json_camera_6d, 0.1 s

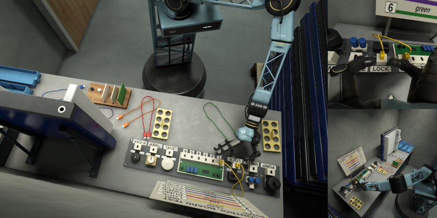R 393 259 1021, -24 95 20, -97 -25 3, 34, tips 0 -30 158, 30 125 157, 0 28 160, -30 125 157. Base. Camera 1140, -3 -37 -93
{"arm": {"position": [0.393, 0.259, 1.021], "rotation": [-0.076, 0.183, -0.980, -0.968, -0.249, 0.029], "gripper": 0.034, "thumb": [0.000, -0.030, 0.158], "index": [0.030, 0.125, 0.157], "middle": [0.000, 0.028, 0.160], "ring": [-0.030, 0.125, 0.157]}, "base": [0.000, 0.000, 0.000]}

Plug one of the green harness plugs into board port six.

{"arm": {"position": [0.399, 0.224, 1.004], "rotation": [-0.038, 0.206, -0.978, -0.972, -0.235, -0.012], "gripper": 0.034, "thumb": [0.000, -0.030, 0.158], "index": [0.030, 0.124, 0.157], "middle": [0.000, 0.028, 0.160], "ring": [-0.030, 0.125, 0.157]}, "base": [0.000, 0.000, 0.000]}
